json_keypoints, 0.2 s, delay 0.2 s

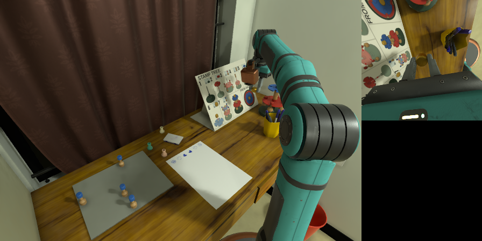R 372 -537 210, 0 0 -100, -99 14 0, 29. Camera 119 359 617, 52 -64 -56, -79 -61 -4
{"arm": {"points": [372.1, -537.1, 330.4, 396.6, -540.1, 210.4, 348.1, -533.1, 210.3]}}

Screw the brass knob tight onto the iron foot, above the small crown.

{"arm": {"points": [328.7, -652.4, 336.1, 338.8, -652.9, 216.1, 318.8, -652.3, 216.1]}}
